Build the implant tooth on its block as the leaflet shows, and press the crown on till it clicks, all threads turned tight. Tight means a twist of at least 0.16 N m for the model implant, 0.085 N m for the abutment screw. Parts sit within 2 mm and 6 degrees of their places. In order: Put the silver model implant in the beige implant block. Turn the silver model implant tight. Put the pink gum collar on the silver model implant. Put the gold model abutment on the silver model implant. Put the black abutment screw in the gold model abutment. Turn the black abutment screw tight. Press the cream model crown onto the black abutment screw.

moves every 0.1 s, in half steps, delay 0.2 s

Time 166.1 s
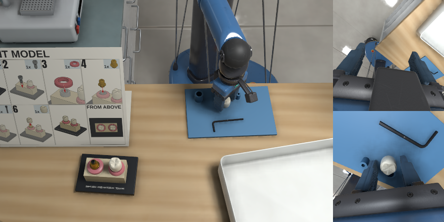C559 R544756406500600500428500431042e528698484 L653697388500600500417500444094e635662462

hold
hold
R500500500
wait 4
R494486498
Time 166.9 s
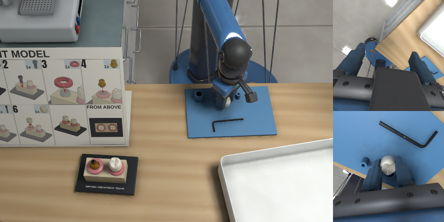C559 R544756406500600500428500431031e528698484 L653697388500600500417500444094e635662462

R488474493
R471472480500498500500
R452472464500496500500
R432470449500496500500
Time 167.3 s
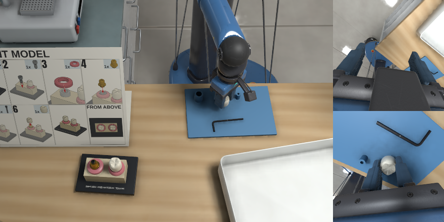C559 R542752404500600500428500430031e528698483 L653697388500600500417500444094e635662462

R419470439499494502500
R413472433499492502500
R411472432501492503500
R411470432499490502500
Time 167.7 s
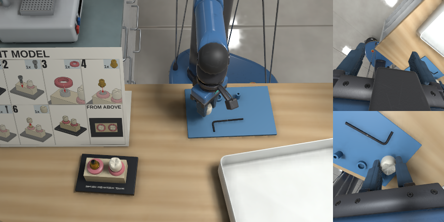C559 R526746392501600500431500427031e530699473 L653697388500600500417500444094e636662462

R412470430500490500500
R412468430500490500500
R411468432499490502500
R410468434499490502500
